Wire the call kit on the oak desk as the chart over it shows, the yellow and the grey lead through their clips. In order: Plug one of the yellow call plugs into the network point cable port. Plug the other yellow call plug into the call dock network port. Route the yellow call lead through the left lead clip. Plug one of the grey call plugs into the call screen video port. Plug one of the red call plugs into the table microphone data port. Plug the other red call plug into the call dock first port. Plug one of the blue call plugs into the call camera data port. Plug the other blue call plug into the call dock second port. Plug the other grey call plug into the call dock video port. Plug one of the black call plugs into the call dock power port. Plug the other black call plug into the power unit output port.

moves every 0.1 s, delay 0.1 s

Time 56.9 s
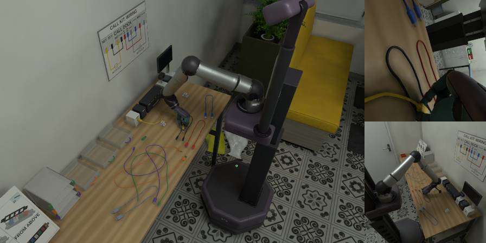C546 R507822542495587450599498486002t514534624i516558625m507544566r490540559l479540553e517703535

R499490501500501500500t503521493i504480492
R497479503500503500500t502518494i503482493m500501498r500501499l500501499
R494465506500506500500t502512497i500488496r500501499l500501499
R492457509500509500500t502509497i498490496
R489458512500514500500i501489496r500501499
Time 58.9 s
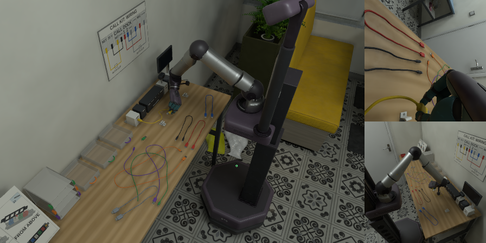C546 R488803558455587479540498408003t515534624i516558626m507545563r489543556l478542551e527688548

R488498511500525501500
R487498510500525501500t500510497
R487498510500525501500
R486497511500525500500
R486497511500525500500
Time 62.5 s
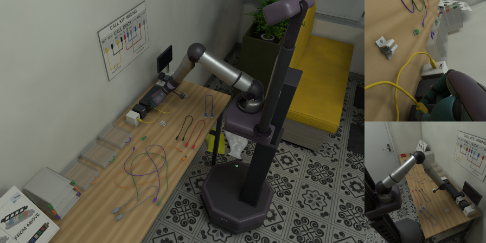C546 R459813577452585520448491415002t515534624i516557625m507545563r489543556l478542551e524696554

R496499504503495499500t502531486i506469483
R494499505504493499500t502531486
R492499506505493499500
R492499506504493499500
R490498506504493499500
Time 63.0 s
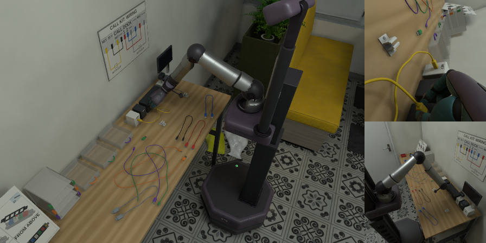C546 R457813578452585520454495411002t516534624i517557625m507545563r489543556l478542551e523697553

R491498505503495499500
R492498505
Rt501532485i505470484
hold
hold
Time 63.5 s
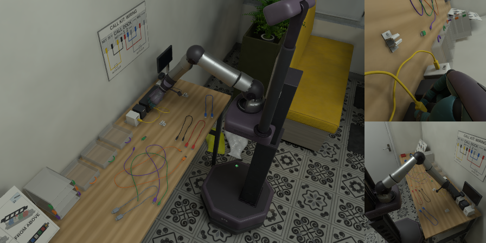C546 R456812579452586520459498409002t518534624i517557625m507545563r489543556l478542551e523698553

R499500502499503501500
R501500502498506502500
R502500501497507503500
R503501501496507502500
R503500501497505502500
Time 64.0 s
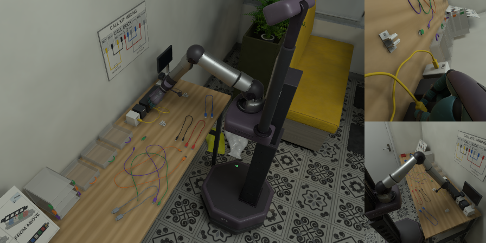C546 R456813578452585520454495411001t517535624i517557625m507545563r489543556l478542551e523698553

R502500501
hold
hold
hold
Rt501516494i502483493
Rt501500500i500499500
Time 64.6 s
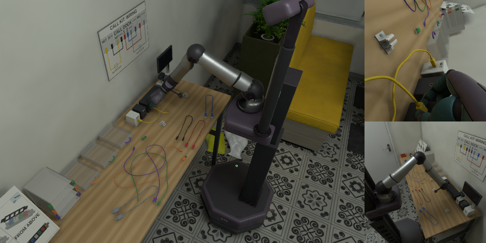C546 R456813578452585520451492413002t516535624i516557625m507545563r489543556l478542551e524697554

Rt500498500i500502500
Rt500496500i500504500
Rt500494500i500506500m500500502r500499502l500499501
Rt499496500i499506499m500497504r501497503l501498505
Ri499503499m500500505r500498506l500499503
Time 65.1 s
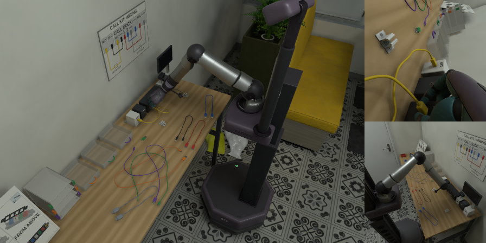C546 R456813579452585520451493413011t516529624i516564626m507544565r490541558l478541553e524698554

Ri499501500m500498505r500499504l501499505
Rm499500507r500500503l501499504
Rr500500502
Ri500499500m500501504r500500502l500499502
Rr500500502l500500502
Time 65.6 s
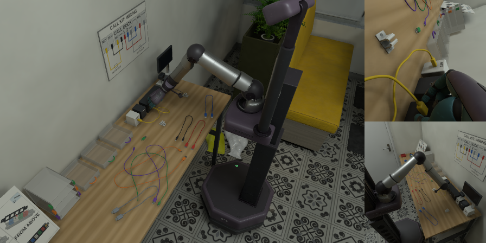C546 R456813579452585520451493413011t515528624i515566626m506543573r490540563l478539559e524697554

Rr500500502
Rm500500501r500500502
hold
R503494499t500502499i500496499
R506485498t501509498i502490497m500500498r500501499l501500498
R512475495501500499500t500503499i501496499m499500500r500501500l501500500
R519469491501499499500t501509498i502491498m500500498r500500499l500500498
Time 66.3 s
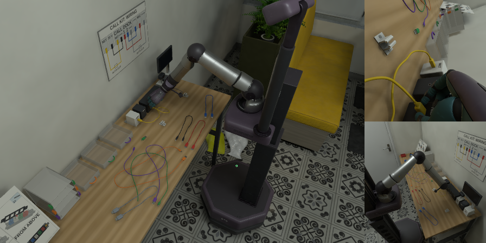C546 R458810578452585520451493413002t516534623i516559624m507543573r490541565l479539559e525694553

R526468486502497497500t501515495i502486495m500500497r500500497l500500497
R532470481503493495500t501516495i502484494
R530477481504488494500t499491503i498511503m500500502r500500502l500500502
R522485484503483493500m500500502r500500502l500500502
R512493487502479492500m500500502r500500502
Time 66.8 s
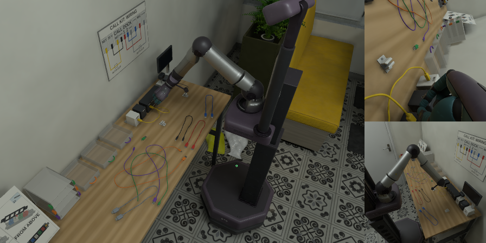C546 R468799572454587519460499408002t515535623i516559624m507543573r490540565l478539559e531683547

R505499491501477492500m500500502r500500501l500500501
R501502493501476492500
R500502494501476492500r500500501
R499502495502476492500
R499502495502476492500
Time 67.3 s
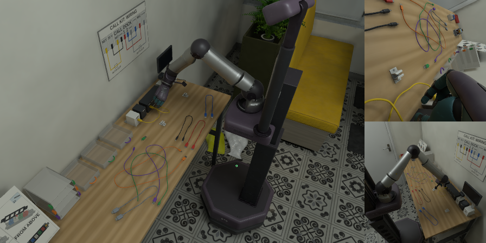C546 R469799568460591507491504400008t515530624i515563625m507543575r490540566l478539559e527687545

R499503495501476492500
R499503495501476492500
R499503494501477492500
R499502494501477492500
R499502493501477492500
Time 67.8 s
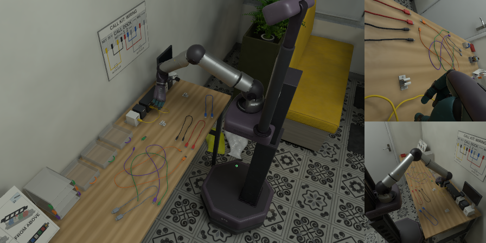C546 R468801565469595497524505403008t515530624i515563625m507543575r490540566l478539560e522695545

R498502494501476493500
R498503494501476493500
R498503494501476493500
R498504493502476493500
R498504493502476493500
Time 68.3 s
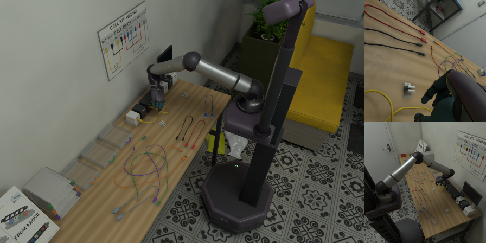C546 R467802563481598490554502416008t515530624i515563625m507543575r490540566l478539560e518704543

R498505494502476493500
R499508495501476494500
R499512497501476495500
R500516497500476497500
R500517498500478498500
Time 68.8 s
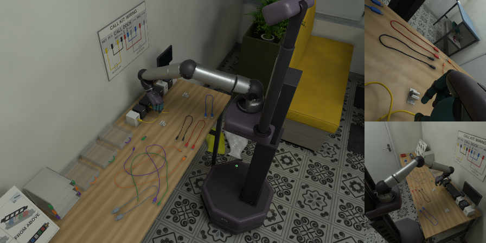C546 R467806561492599488579499438008t515530624i515563625m507543575r490540566l478539560e514715541

R501516499500481499500
R501512500501486500500
hold
hold
hold
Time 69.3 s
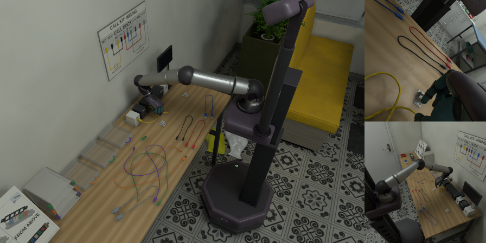C546 R467811560495599487589498454008t515530624i515563625m507543575r490540566l478539560e513721540

hold
R502503504498495501500
R503506507496490501500
R504510511493485502500
R504512513492483503500
R505514512493484503500
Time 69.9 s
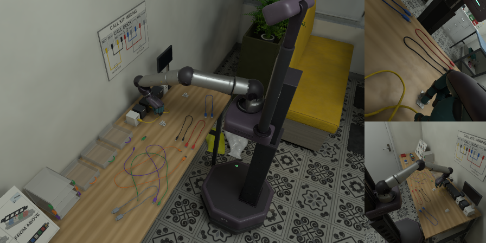C546 R467813562496598483593498463008t515530624i515563625m507543575r490540566l478539560e512725542

R504514510495487502500
R503515506497492501500
R502514504
R502510502
hold
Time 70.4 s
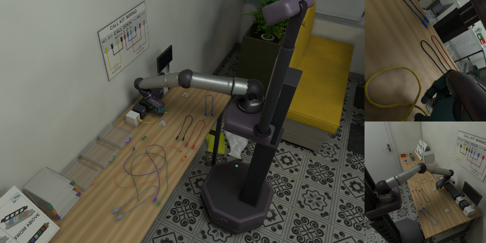C546 R468819565497597476597498477008t515530624i515563625m507543575r490540566l478539560e512731544

hold
hold
hold
Rt500505500i500496500
hold
Rt500505500i501495500
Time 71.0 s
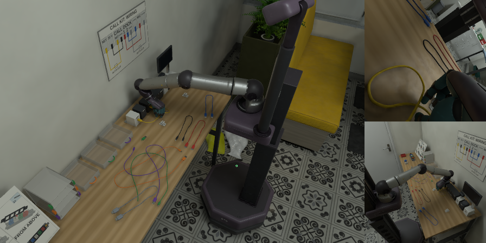C546 R468820565497597476597498477004t515533624i515561625m507543575r490540566l478539560e512731544

Rt500505500i501495500
Rt500504500i501495500
Rt500504500i500495500
Rt499504500i500495500
Rt499505500i500495500
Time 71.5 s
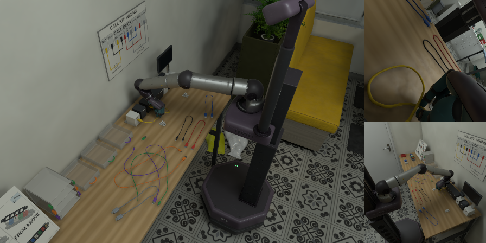C546 R468820565497597476597498477000t515538625i516555626m507543575r490540566l478539560e512731544

Rt500507500i501494499
Rt500508499i501493498
Rt500506499i501495499
Rt501510496i502489496m500500499r500500499l501500499
Rt501515494i503483494m500500497r500500497l501500497
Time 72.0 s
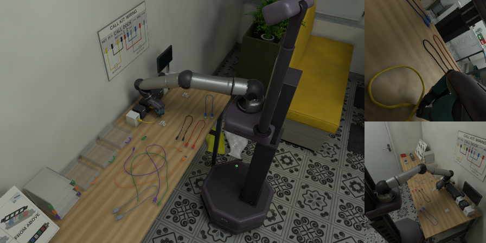C546 R468820565497597476597498477000t515539626i516553626m507543574r490540566l478539559e512731544

Rt501519493i503482493
Rt501520493i503483493m500500497r500500497
Rm500500497r500500497l501500498
Rm500500497l501501498
Rt502519494m500500497r500500497l501501498
Rm500500497r500500497l500500498
Rm500500497l500500498
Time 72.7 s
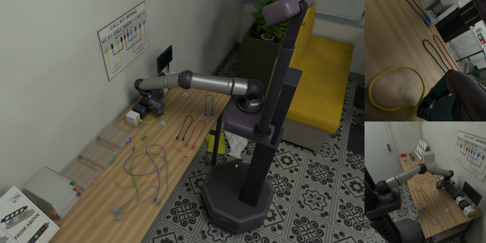C546 R468820565497597476597498477000t514540626i517549625m507543568r490540560l479540554e512731544

Rt502520493i503484493m500500497r500501497l500500498
R502498498m500500497l500501498
R502495494500501501500m500501498
R502492489m500501498r499501499l500501499
R502490486500502500500l500501499
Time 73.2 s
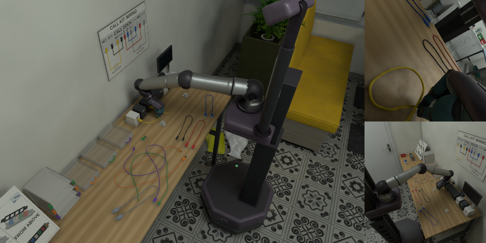C546 R468819564496597476597498476000t514541626i517550625m507544564r490541557l479541552e512729543

R501490486500502500500m500501499r499502499
R501491487500502500500
R502492490
hold
R502497497
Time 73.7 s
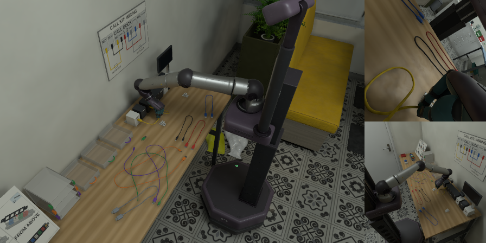C546 R468816559495597476597498474000t514541626i517550625m507545563r490543556l478542551e512725539

hold
hold
hold
R504499499497506501500
R507500497495512503500
R511500496493518504500e505480513
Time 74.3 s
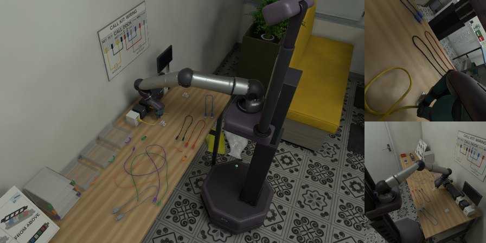C546 R468816558495597475596498472000t514541626i517550625m507545563r490543556l478542551e512723540

R513500495492521505500
R514500494491523506500
R514500494490523506500
R514500493490524506500
R513500493490523505500
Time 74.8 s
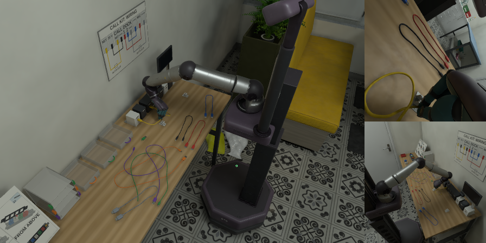C546 R472816556480593468584500446000t514541626i517550625m507545563r490543556l478542551e515713545

R509500490492522505500
R505500487494520503500
R501500484497517502500
R498500483498514501500
R496500483499512501500
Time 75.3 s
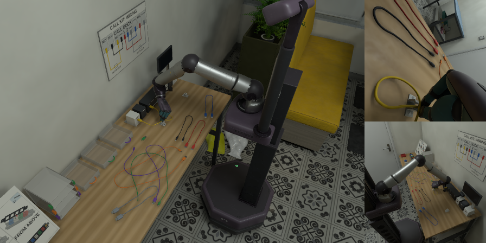C546 R474816551466588468566498425000t514541626i517550625m507545563r490543556l478542551e518706547

R496500484500510500500
R497499488500507500500
hold
hold
hold
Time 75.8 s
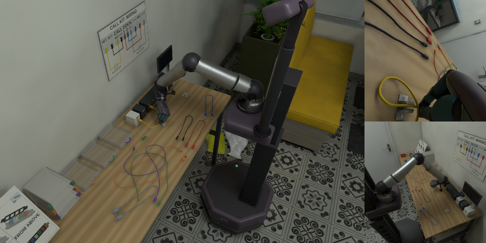C546 R472816546463588472557498418000t514541626i517550625m507545563r490543556l478542551e518704545

hold
R498502497502500497500
R495505494505500494500
R495508493505500493500
R497510495
R499511499
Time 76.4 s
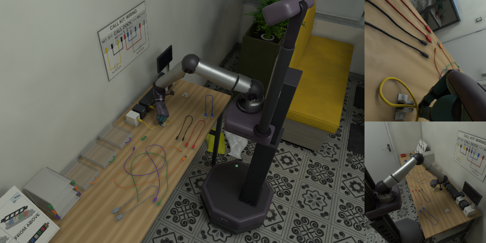C546 R471818545468591475557498418000t514541626i517550625m507545563r490543556l478542551e517707542

R501511500
hold
R501504500
hold
hold
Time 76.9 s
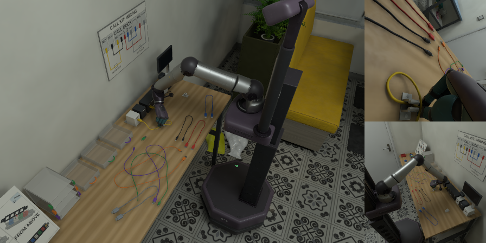C546 R471821544469592476557498418000t514541626i517550625m507545563r490543556l478542551e516709542

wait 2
Rt503517494i503485494m500500501r500500501l500500501
Rt502507497i501495498m500499505r500499504l501499503
Rt501496499i499508501m500501507r500498508l501498507
Rt501492499i498511500m500499509r500499506l500498505
Rt502491499i499512500m500499507l500499502
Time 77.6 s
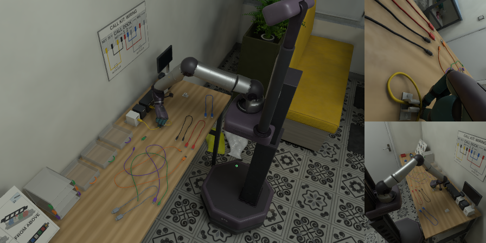C546 R471822544468592476557498418000t513538625i516554625m507545570r490541563l479540557e516709542

Rt503493499i499510499r500500502l500500502
Rt502494500i499507500r500500502
Rt502496500i499504500
Rt501503500i500499500r500499501l501500501
Rt502509498i501492498m500500498r500499499l501500499
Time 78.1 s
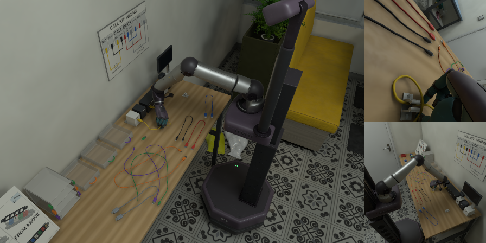C546 R471822544469592476557498418008t514531624i515564625m507544574r490541565l478540559e516709542

Rt501507499i501494499m500500497r500500497l501500497
Rm500500497
Rm500500497r500500497
Rm500500497r500500497l500500498
Rt501502500i500499500m500500497l500500498
R502496499t501503500i500498500m500500497r500501497l500501498
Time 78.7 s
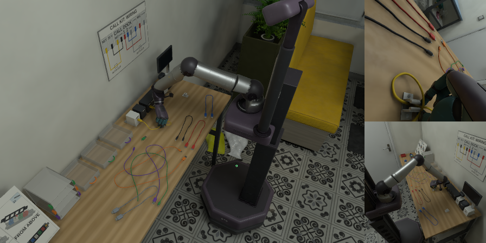C546 R471822545469592476557498418000t514537623i516558624m507544569r490540560l479540554e516709542

R502489498m500500497l500501498
R502482496t501504499i500498499m500500497r500501498
R502476495i500498500l500501499
R502476495t500501500i500500501
R502478496t500500501i500501501m499500501r500500501l501500501
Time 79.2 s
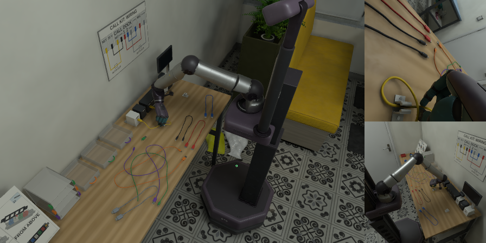C546 R471816543468592476557498418000t515539623i516557624m507544565r490542558l478541552e517704540

R502483497m499500502r500500502
Rt501501500i500499500l501499502
R501495499i500499500m500500502r500500502l500499502
Rm500500503r500500502l500499502
Rt500499500i500501500m500500503r500500502l500499502
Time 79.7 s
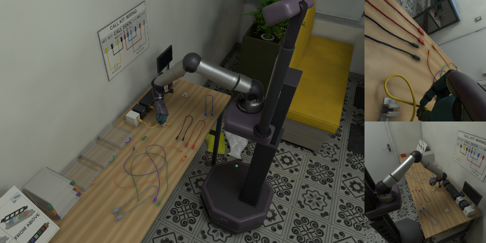C546 R471812542469592476557498418000t515539624i516558625m506544568r490541561l479540555e519701539

Rm500500503r500499502
Rr500499502l500500502
Rm500500502
Rt500494501i499502501m500500502r500500502l500500502
Rm500500502r500500502
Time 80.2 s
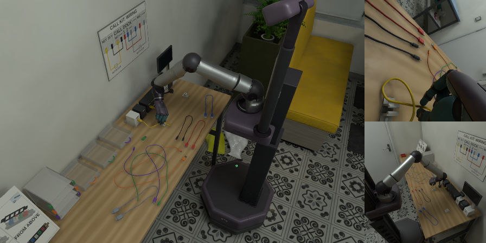C546 R471812542469592476557498418000t515537624i516559625m506544571r490540563l478540558e519701539

Rm500500502r500500502l500500502
Rm500500502r500500502
Rt500506500i501494500
Rt500506500i501493500
Rt500506500i501493500
Rt500505500i501493499
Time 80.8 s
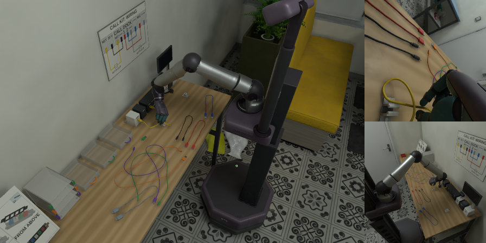C546 R471812542469592476557498418000t515538625i516556626m506544574r490540566l478540560e519701539

Rt500505500i501492498
Rt500507500
Rt500508499
Rt500508497i501493498
Rt501515495i502486495m500500497r500500497l501500498
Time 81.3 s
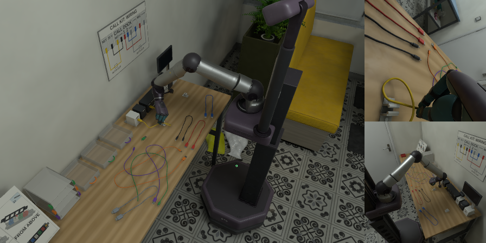C546 R471812542469592476557498418000t515540626i517552626m506544574r490540566l478540560e519701539

Rt502520493i504481492
Rm500500497r500500497l501500497
Ri503484493m500500497r500500497
Rm500500497r500500497l501500498
Ri503484493m500500497r500500497l500500498
